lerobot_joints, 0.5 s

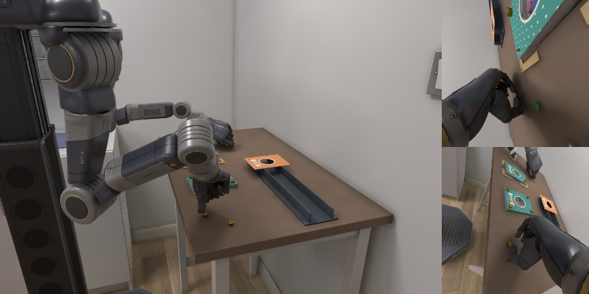R joints 40 -5 -9 122 40 -114 -77, 303 -212 26, 0 0 -100, 46 89 0, 10, tips 18 29 107, 18 65 108, 7 44 74, -10 40 66, -21 39 59. L joints 97 32 -106 104 34 -37 -63, 504 258 2, 61 35 -71, -50 86 0, 6, tips 18 -30 106, 18 -59 108, 7 -45 64, -10 -42 58, -22 -41 53. Torso joints 606. Base. Camera 166 -839 416, 25 90 -34, 96 -27 -1
{"right_j1.pos": 40.2, "right_j2.pos": -5.1, "right_j3.pos": -8.8, "right_j4.pos": 122.0, "right_j5.pos": 40.0, "right_j6.pos": -113.6, "right_j7.pos": -76.6, "right_grip.pos": 10, "right_thumb_x.pos": 17.6, "right_thumb_y.pos": 29.4, "right_thumb_z.pos": 106.5, "right_index_x.pos": 17.8, "right_index_y.pos": 64.5, "right_index_z.pos": 107.5, "right_middle_x.pos": 6.7, "right_middle_y.pos": 44.0, "right_middle_z.pos": 74.3, "right_ring_x.pos": -9.7, "right_ring_y.pos": 40.3, "right_ring_z.pos": 65.7, "right_little_x.pos": -21.0, "right_little_y.pos": 39.4, "right_little_z.pos": 59.3, "left_j1.pos": 96.8, "left_j2.pos": 32.2, "left_j3.pos": -106.4, "left_j4.pos": 103.8, "left_j5.pos": 34.2, "left_j6.pos": -37.5, "left_j7.pos": -63.0, "left_grip.pos": 7, "left_thumb_x.pos": 17.6, "left_thumb_y.pos": -30.4, "left_thumb_z.pos": 106.1, "left_index_x.pos": 18.2, "left_index_y.pos": -59.3, "left_index_z.pos": 107.6, "left_middle_x.pos": 6.9, "left_middle_y.pos": -44.6, "left_middle_z.pos": 64.3, "left_ring_x.pos": -10.4, "left_ring_y.pos": -42.0, "left_ring_z.pos": 57.7, "left_little_x.pos": -21.5, "left_little_y.pos": -40.9, "left_little_z.pos": 52.5, "t1.pos": 606.0, "forward.pos": 0.0, "left.pos": 0.0, "turn_left.pos": 0.0}

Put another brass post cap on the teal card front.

{"right_j1.pos": 40.2, "right_j2.pos": -5.1, "right_j3.pos": -8.8, "right_j4.pos": 122.0, "right_j5.pos": 40.0, "right_j6.pos": -113.6, "right_j7.pos": -76.5, "right_grip.pos": 10, "right_thumb_x.pos": 17.6, "right_thumb_y.pos": 29.5, "right_thumb_z.pos": 105.8, "right_index_x.pos": 17.7, "right_index_y.pos": 64.3, "right_index_z.pos": 107.4, "right_middle_x.pos": 6.6, "right_middle_y.pos": 44.1, "right_middle_z.pos": 74.0, "right_ring_x.pos": -9.7, "right_ring_y.pos": 40.5, "right_ring_z.pos": 65.5, "right_little_x.pos": -21.2, "right_little_y.pos": 39.2, "right_little_z.pos": 59.4, "left_j1.pos": 91.4, "left_j2.pos": 34.5, "left_j3.pos": -100.5, "left_j4.pos": 103.4, "left_j5.pos": 39.7, "left_j6.pos": -43.0, "left_j7.pos": -61.1, "left_grip.pos": 11, "left_thumb_x.pos": 17.6, "left_thumb_y.pos": -28.3, "left_thumb_z.pos": 106.2, "left_index_x.pos": 17.3, "left_index_y.pos": -64.4, "left_index_z.pos": 107.6, "left_middle_x.pos": 5.9, "left_middle_y.pos": -43.5, "left_middle_z.pos": 73.8, "left_ring_x.pos": -10.3, "left_ring_y.pos": -40.6, "left_ring_z.pos": 66.2, "left_little_x.pos": -20.9, "left_little_y.pos": -38.8, "left_little_z.pos": 59.7, "t1.pos": 606.0, "forward.pos": 0.0, "left.pos": 0.0, "turn_left.pos": 0.0}
